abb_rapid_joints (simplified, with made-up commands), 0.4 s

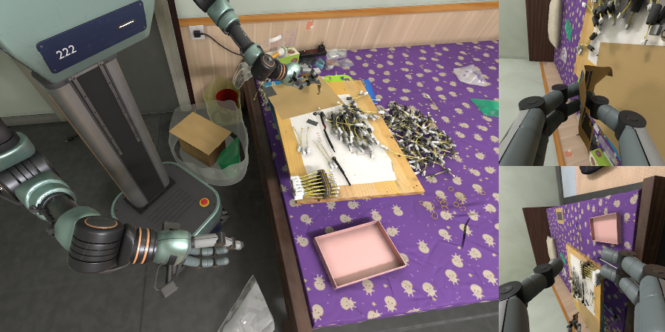R joints -1 7 110 48 -63 135, 548 -121 865, 61 61 -50, -36 -34 -87, 44, tips 0 -31 145, 12 31 146, -12 30 146. L joints -36 45 100 -37 -57 114, 345 626 758, 50 76 -42, -17 -39 -91, 0, tips 0 8 147, 12 -7 148, -12 -7 148. Torso joints 679. Camera 683 -233 1390, -35 47 -81, 79 61 1
T_ROB_R: MoveAbsJ [-1.0,6.6,109.7,48.1,-63.3,134.9], v10, fine, tool0;
T_ROB_R: g_MoveTo 44.4;
T_ROB_R: Set_thumb [0.0,-31.1,145.3];
T_ROB_R: Set_index [11.5,30.7,146.3];
T_ROB_R: Set_middle [-11.5,30.1,146.4];
T_ROB_L: MoveAbsJ [-36.0,45.2,100.0,-36.8,-57.4,113.5], v10, fine, tool0;
T_ROB_L: g_MoveTo 0.0;
T_ROB_L: Set_thumb [0.0,8.1,146.9];
T_ROB_L: Set_index [11.5,-7.4,147.6];
T_ROB_L: Set_middle [-11.5,-7.2,147.7];
Set_torso [678.5];

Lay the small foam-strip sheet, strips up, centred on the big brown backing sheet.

T_ROB_R: g_MoveTo 44.7;
T_ROB_R: Set_thumb [0.0,-31.2,145.2];
T_ROB_R: Set_index [11.5,31.6,146.0];
T_ROB_R: Set_middle [-11.5,31.2,146.2];
T_ROB_L: MoveAbsJ [-31.6,37.5,89.5,-45.8,-51.3,112.8], v150, fine, tool0;
T_ROB_L: g_MoveTo 0.1;
T_ROB_L: Set_thumb [0.0,-2.8,142.2];
T_ROB_L: Set_index [11.5,0.5,144.2];
T_ROB_L: Set_middle [-11.5,1.5,144.0];
